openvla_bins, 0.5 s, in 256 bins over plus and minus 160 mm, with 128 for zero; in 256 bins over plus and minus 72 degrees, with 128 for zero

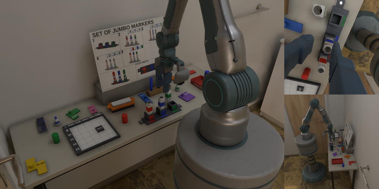R 110 -25 1158, 2 82 57, 55 46 -69, 35. Base. Camera 784, -2 -82 -57

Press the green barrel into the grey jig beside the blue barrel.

149 118 169 129 124 126 114 128 128 128
